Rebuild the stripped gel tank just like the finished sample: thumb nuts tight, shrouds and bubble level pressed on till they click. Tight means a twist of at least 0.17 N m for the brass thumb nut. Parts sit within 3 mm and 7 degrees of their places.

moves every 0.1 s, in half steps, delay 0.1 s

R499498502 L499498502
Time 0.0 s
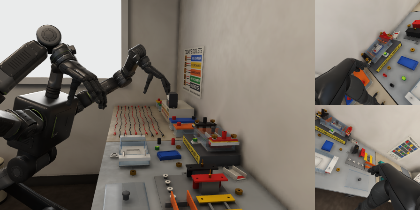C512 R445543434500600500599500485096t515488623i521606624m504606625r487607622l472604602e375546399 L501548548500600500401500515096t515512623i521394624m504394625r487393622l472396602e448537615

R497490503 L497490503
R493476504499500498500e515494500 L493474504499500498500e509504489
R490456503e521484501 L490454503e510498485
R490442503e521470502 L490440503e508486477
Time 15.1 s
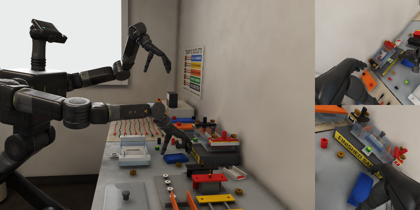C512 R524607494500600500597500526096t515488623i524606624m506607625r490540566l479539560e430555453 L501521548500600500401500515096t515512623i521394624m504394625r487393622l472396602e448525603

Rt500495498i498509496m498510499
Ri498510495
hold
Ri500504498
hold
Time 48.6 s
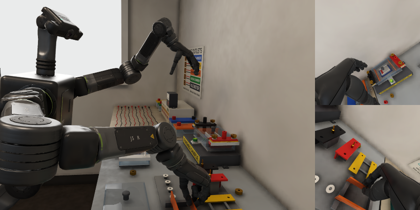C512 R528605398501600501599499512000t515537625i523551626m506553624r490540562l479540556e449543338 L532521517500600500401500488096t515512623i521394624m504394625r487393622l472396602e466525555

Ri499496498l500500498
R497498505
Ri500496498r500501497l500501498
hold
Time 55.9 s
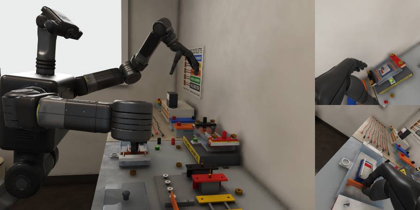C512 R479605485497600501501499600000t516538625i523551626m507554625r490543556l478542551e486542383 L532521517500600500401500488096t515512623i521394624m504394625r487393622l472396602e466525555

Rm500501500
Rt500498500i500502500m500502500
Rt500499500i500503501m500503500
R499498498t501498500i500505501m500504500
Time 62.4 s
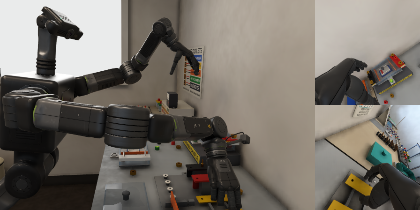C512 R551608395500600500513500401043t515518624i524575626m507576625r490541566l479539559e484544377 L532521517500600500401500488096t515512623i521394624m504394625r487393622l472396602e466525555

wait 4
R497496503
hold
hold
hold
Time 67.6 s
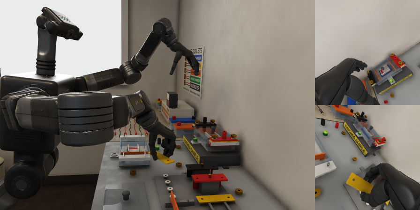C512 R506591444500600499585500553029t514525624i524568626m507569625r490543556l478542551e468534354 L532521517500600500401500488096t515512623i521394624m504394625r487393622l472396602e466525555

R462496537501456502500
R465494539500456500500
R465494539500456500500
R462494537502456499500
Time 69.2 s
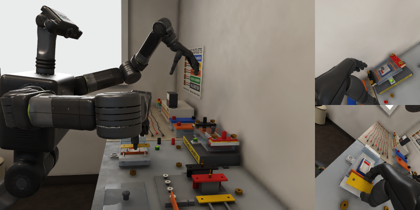C512 R481592471500600500488500599029t515525624i524568626m507569625r490543556l478542551e480536370 L532521517500600500401500488096t515512623i521394624m504394625r487393622l472396602e466524556

R498516499
hold
hold
hold
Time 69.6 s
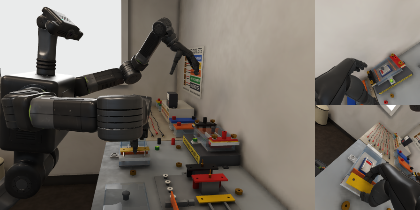C512 R481595471500600500487500599029t515525624i524568626m507569625r490543556l478542551e481537371 L532521517500600500401500488096t515512623i521394624m504394625r487393622l472396602e466525555

R498498501
hold
R498498501501502502500t502520494
R499496498504504505500
R499498498505506505500
R499502498
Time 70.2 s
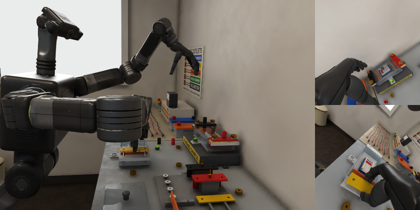C512 R481595471498600501489498599028t515525624i524568626m507569625r490543556l478542551e481538370 L532521517500600500401500488096t515512623i521394624m504394625r487393622l472396602e466525555

R498506501
R498510501t502521494i499488497
R498514501
R498520501m499491497
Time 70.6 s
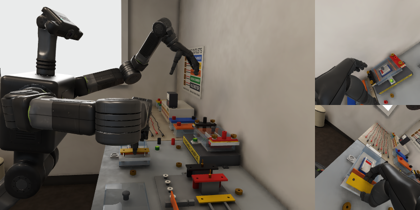C512 R481596471498600503490497599028t515525624i524568626m507569625r490543556l478542551e480539369 L532521517500600500401500488096t515512623i521394624m504394625r487393622l472396602e466525555

R498520501
R498520499
R498512499
R498506499
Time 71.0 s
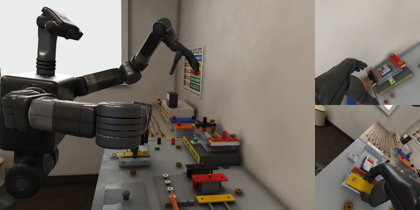C512 R481601471498600503490497599028t515525624i524568626m506569625r490543556l478542551e480541370 L532521517500600500401500488096t515512623i521394624m504394625r487393622l472396602e466525555

R498500501t502520495m500492498
hold
hold
Rt501510498i499494499m500496499
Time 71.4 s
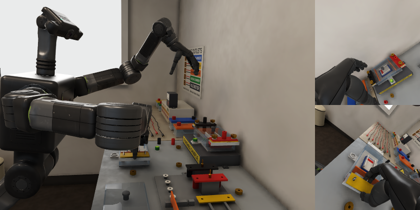C512 R481601471498600503490497599029t515525624i524568626m506569625r490543556l478542551e480542370 L532521517500600500401500488096t515512623i521394624m504394625r487393622l472396602e466525555

Rt500501500i500501500m499500500
Rt500499500m500501500
Rt500499500i500502500m500502500
Rt500498500i500502500m500502500
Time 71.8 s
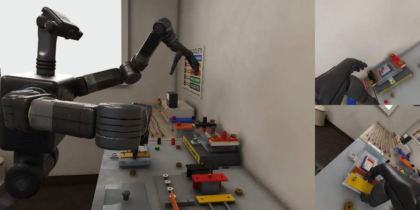C512 R481601471498600503490497599032t515523625i524569626m506570625r490543556l478542551e480542370 L532521517500600500401500488096t515512623i521394624m504394625r487393622l472396602e466525555

Rt500498500i500503500m500503500
Rt500492499i500510499m500509500r500499504l500499503
Rt500489499i500514499m500513500
Rt500490500i499510500m500509500r500498507l501498506
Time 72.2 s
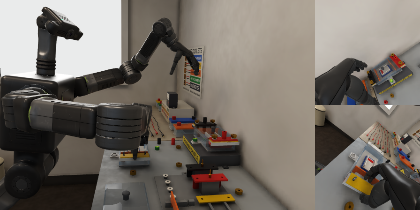C512 R481601471498600503490497599043t515518624i524576625m506576625r490542558l478541552e480542370 L532521517500600500401500488096t515512623i521394624m504394625r487393622l472396602e466525555

Rl500499503
Rr500500503
Rr500500502l500500502
R498490501r500500502
R498474501r500499503
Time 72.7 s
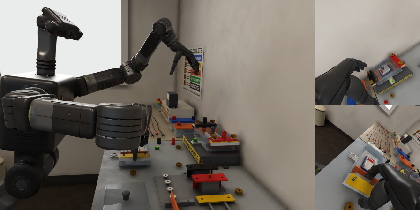C512 R481601471498600503490497599058t515510624i523583626m506583625r490541563l478540556e480542370 L532521517500600500401500488096t515512623i521394624m504394625r487393622l472396602e466525555

R507454494l501500502
R522440484
R547444468e486482479
R574464453498498501500l500499501e484494473
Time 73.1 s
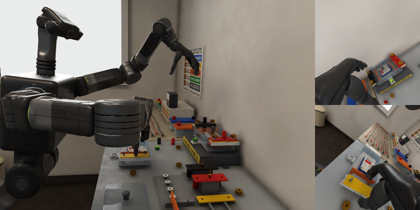C512 R482594470498600503490497599058t515510624i523583626m506583625r490540566l479540559e480539368 L532521517500600500401500488096t515512623i521394624m504394625r487393622l472396602e466525555

R592484442e485506475
R599494436e485512477
R599496436499500498500
R600498435
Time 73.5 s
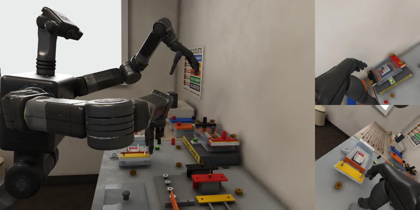C512 R498589460497600502489498599058t515510624i523583626m506583625r490540566l478539560e477539364 L532521517500600500401500488096t515512623i521394624m504394625r487393622l472396602e466525555

R599498438497498497500
R599500438
R599498438
R599498436e518502526
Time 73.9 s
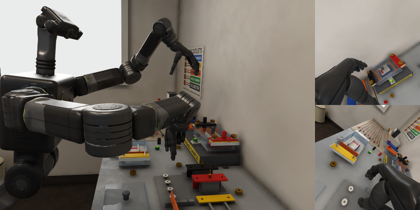C512 R518589447499600501488499599058t515510624i523583626m506583625r490540566l478539560e476542363 L532521517500600500401500488096t515512623i521394624m504394625r487393622l472396602e466525555

R597498436497498497500e519498532
R595498439e524498543
R583508448
R564520460
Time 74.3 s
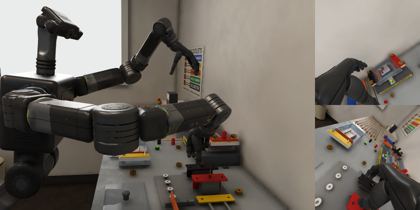C512 R537590435499600500487500599058t515510624i523583626m506583625r490540566l478539560e480543369 L532521517500600500401500488096t515512623i521394624m504394625r487393622l472396602e466525555

R541532474
R519534486
R503528497
hold
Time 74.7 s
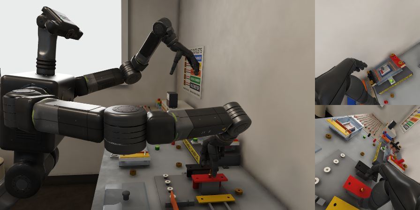C512 R547594429499600500487500599058t515510624i523583626m506583625r490540566l478539560e483546375 L532521517500600500401500488096t515512623i521394624m504394625r487393622l472396602e466525555

hold
hold
R498514501t500503500i500498500m500498500
R498528501499500498500t500508500i500492500m500492500
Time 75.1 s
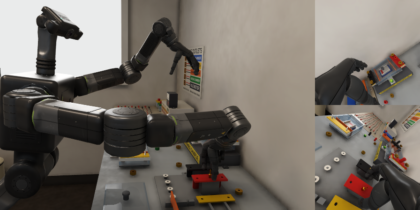C512 R547597429500600500487500599058t515510624i523583626m506583625r490540566l478539560e483547375 L532521517500600500401500488096t515512623i521394624m504394625r487393622l472396602e466525555

R498528501t500512500i500488500m500488500
R498512501t500501500i500499500m500499500
R498502501t501511498i500495499m500496499r500500499l501501499
Rt502525494i499489498m500489497r500500497l501500497
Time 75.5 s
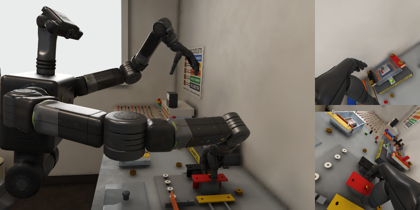C512 R547601429500600500487500599041t515518625i523574626m506574625r490540566l478539560e483549375 L532521517500600500401500488096t515512623i521394624m504394625r487393622l472396602e466525555

Rt504540486i498479495m499480494l501500497
Rt504538485i498479494m499480493r500500497l501500497
Rt504539485i498478494m499479493r500500497l501501497
hold
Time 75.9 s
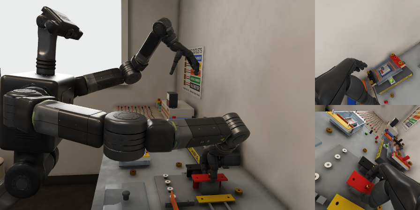C512 R547602429500600500487500599035t515523624i523574625m506573625r490540563l479539556e483549375 L532521517500600500401500488096t515512623i521394624m504394625r487393622l472396602e466525555

Rt504537485i498479494m499480493r500500497l500500498
R498490501t503531490i499484496m500485495r500501497l500500498
R498476501t502524493i499488497m500488496l500500498
R496450501t501519495i500491498m500491497r500501497l500501498e502474501
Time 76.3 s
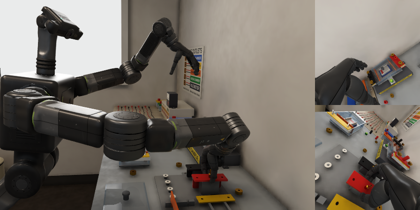C512 R547601429500600500487500599036t516522624i523573625m506573625r490540559l479540554e483549375 L532521517500600500401500488096t515512623i521394624m504394625r487393622l472396602e466525555

R492424502t500515497i500493499m499493499l500501498e501460498
R482404509t500512498i500494499m500494499r500501498e498454492
R467398522t500516497i499492499m500492498l500501499e492454486
R444412538t501520495i499490498m500490497r500501499
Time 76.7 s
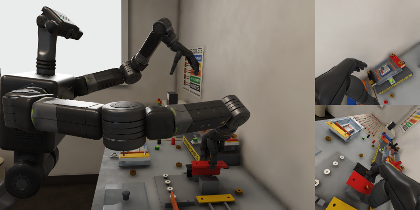C512 R545587430500600500487500599037t515521624i524573625m506573625r490541557l478541551e482543374 L532521517500600500401500488096t515512623i521394624m504394625r487393622l472396602e466525555

R419448551t502523494i499489498m499488497r500501499
R403478562t502524494r499502499
R396494566t503525493i499488497m499488496e481492468
R394496568e485490477
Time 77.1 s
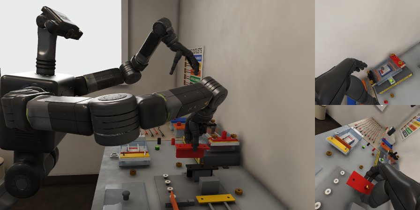C512 R530578439501600499487501599036t515522624i524573625m506573626r490543556l478541551e479537367 L532521517500600500401500488096t515512623i521394624m504394625r487393622l472396602e466525556

R394498568t503523494i499489498e490488486
R394498568e494492491
R396498566t502525493e501490504
R396498566e505488511
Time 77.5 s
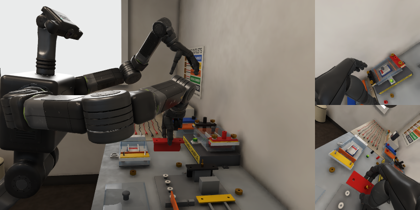C512 R510578453501600499487501599036t516521624i524573625m506573625r489543556l478542551e476535364 L532521517500600500401500488096t515512623i521394624m504394625r487393622l472396602e466525555

R396498566t501524494e509484518
R396500566e511478524
R400508565t501522494m500489497e515478533
R415520554
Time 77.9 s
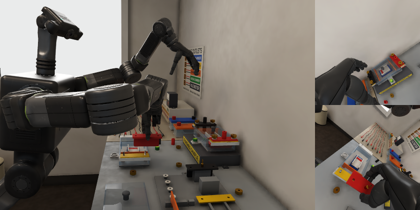C512 R491578465501600499487501599036t515521624i524573625m506573625r489543556l478542551e477532366 L532521517500600500401500488096t515512623i521394624m504394625r487393622l472396602e466525555

R440540537t501520495i499490498m500490497
R466550520
R486548508i499491498
R494532502
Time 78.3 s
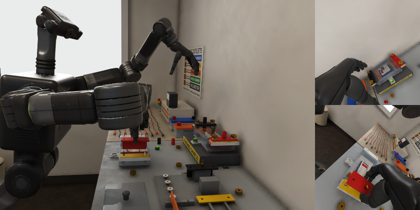C512 R481586472500600499487501599036t515521624i524573625m506573625r489543556l478542551e480531371 L532521517500600500401500488096t515512623i521394624m504394625r487393622l472396602e466525555

hold
R498502501
hold
hold
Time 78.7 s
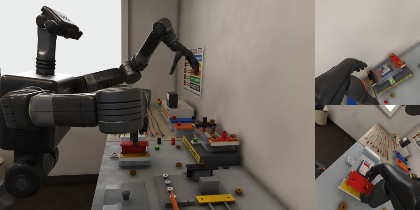C512 R480589472500600500487500599036t515521624i524573625m506573625r489543556l478542551e481534372 L532521517500600500401500488096t515512623i521394624m504394625r487393622l472396602e466525555

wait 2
R498496501503498495500t502521495i499490498
R498496501504498493500
R498498501
R498504501
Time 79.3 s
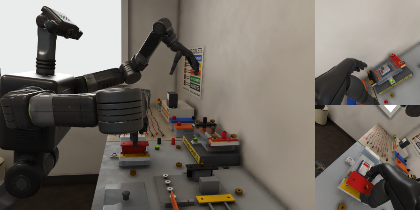C512 R480589473502600501487500599036t515521624i524573625m506573625r489543556l478542551e481534371 L532521517500600500401500488096t515512623i521394624m504394625r487393622l472396602e466525555

R498516501499500498500
R499526498
R499528498
R499526496e501512498
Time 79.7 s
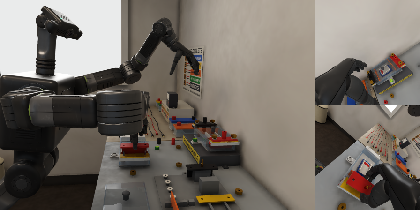C512 R481592473504600501486499599036t515521624i524573625m506573625r489543556l478542551e481535371 L532521517500600500401500488096t515512623i521394624m504394625r487393622l472396602e466525555

R498522499e502508499
R498522499e502508499
R498520501e501510504
R498522501e502512499
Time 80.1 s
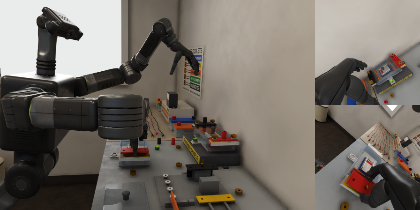C512 R481597472504600501486499599036t515521624i524573625m506573625r489543556l478542551e481537371 L532521517500600500401500488096t515512623i521394624m504394625r487393622l472396602e466525555

R498514501e501508504
hold
R498498501
hold
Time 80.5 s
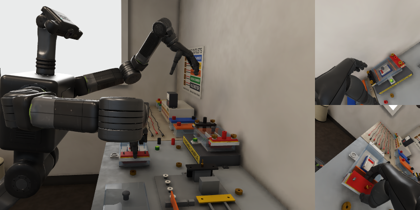C512 R481600472504600501486499599036t516521624i524573625m506573625r489543556l478542551e481539372 L532521517500600500401500488096t515512623i521394624m504394625r487393622l472396602e466524555

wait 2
Rt501516497i499493499m500492498
Rt500505499i500498499m500497499
Rt500499500i500501500m500501500
Rt500499500i500501500
Rt500499500i500502500m500502500
Rt500498500i500502500m500502500
Rt500494500i500505500m500506500r500499501l500499501
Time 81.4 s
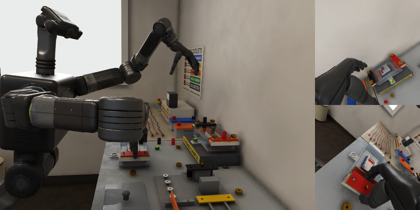C512 R481600472504600501486499599041t515519625i524575625m507575625r489543556l478542551e481539372 L532521517500600500401500488096t515512623i521394624m504394625r487393622l472396602e466525555

Rt500493500i500505500m500506500r500499502
Rt500495500m500504500r500498506l501498505
Rr500499504l501499504
R498496499r501497504l501498504
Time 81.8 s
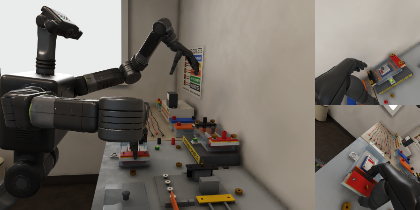C512 R481600472504600501486499599053t515513625i524580625m507581626r490541560l478540554e481539372 L532521517500600500401500488096t515512623i521394624m504394625r487393622l472396602e466525555

R498482499r500499505l500500504
R498468501
R498458501
R498460501l501500501
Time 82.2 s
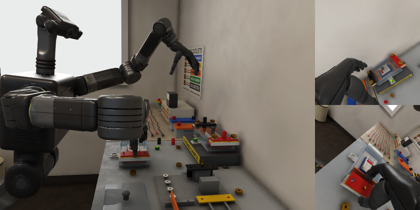C512 R481597472504600501486499599053t515512625i524580625m507581626r490540565l478539559e481537371 L532521517500600500401500488096t515512623i521394624m504394625r487393622l472396602e466525555

R498472501r500500501
hold
R500496500
hold
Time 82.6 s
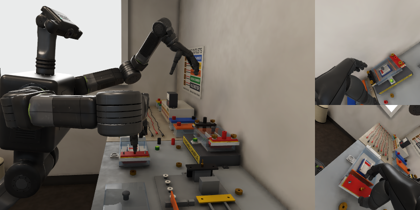C512 R480593472504600501486499599053t515512625i524580625m507581626r490540566l479539559e481535371 L532521517500600500401500488096t515512623i521394624m504394625r487393622l472396602e466525555

hold
hold
R506494492500512500500t500503500i500497500m500497500
R516490483500524500500t500505500i500495500m500495500
R527490476500536500500
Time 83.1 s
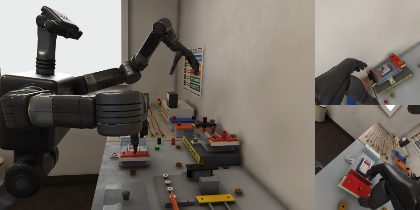C512 R482592472504600501491499600051t515513625i524579625m507580626r490540566l479539559e480535371 L532521517500600500401500488096t515512623i521394624m504394625r487393622l472396602e466525555

R528494474500540500500t500514498i499493499m500493498r500500499l500500499e484484471
R530498473500542500500t500501500i500499500m500499500r501500500l500500501e485488475
R532498473500544500500t500499500r501500500e485492477
R530496473500542500500r500500501l500500501e486496479
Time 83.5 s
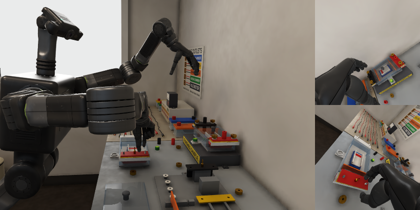C512 R487591466504600500517499598037t515522624i524574625m507574625r490540566l479539559e477532366 L532521517500600500401500488096t515512623i521394624m504394625r487393622l472396602e466525555

R530498473500542500500e488494487
R530498473500542500500
R531498475500544500500
R530500473501544502500
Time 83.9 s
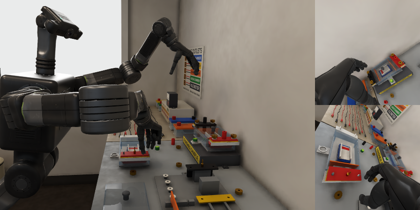C512 R494591461504600499544499590042t515518624i524575625m507575625r490540566l479539560e475531362 L532521517500600500401500488096t515512623i521394624m504394625r487393622l472396602e466524555

R530498473500542500500
R532498473500542500500
R531498475500542500500
R531498475500544500500
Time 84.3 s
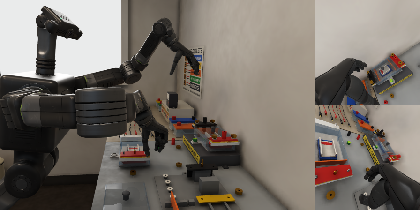C512 R500591456503600499568499573042t515518624i524575625m507576625r490540566l479539560e473532360 L532521517500600500401500488096t515512623i521394624m504394625r487393622l472396602e466525555

R530498473500542500500e501496504
R530498473500542500500
R530498473500542500500
R531498475500544500500
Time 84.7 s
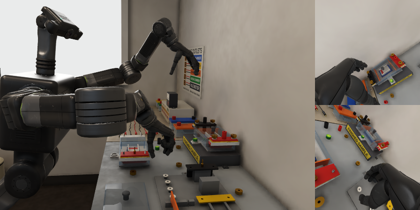C512 R506591450502600498586499551042t515518624i524575625m507576625r490540566l479539560e473532360 L532521517500600500401500488096t515512623i521394624m504394625r487393622l472396602e466525555

R531498475500542500500
R531498475500542500500
R530498473500542500500e508494512
R530496473500542500500
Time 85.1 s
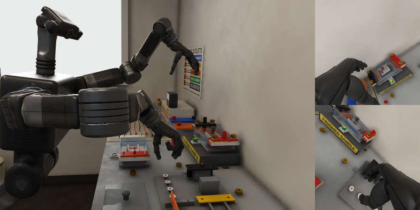C512 R512591445501600498597500525042t515518624i524575625m507576625r490540566l479539560e474533362 L532521517500600500401500488096t515512623i521394624m504394625r487393622l472396602e466525555

R532496473498542501500
R530498473498542501500
R530498473500544500500
R530498473500544500500
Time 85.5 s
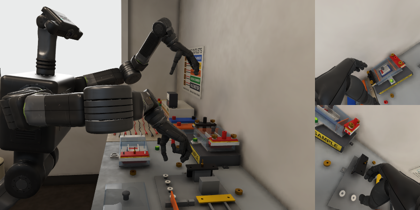C512 R519591440500600498600500497042t515518624i524575625m507576625r490540566l479539560e476532364 L532521517500600500401500488096t515512623i521394624m504394625r487393622l472396602e466525555

R530498473500542500500
R530498473499542498500e512498522
R530498473499542498500e512498522
R531496475500542500500e513498524
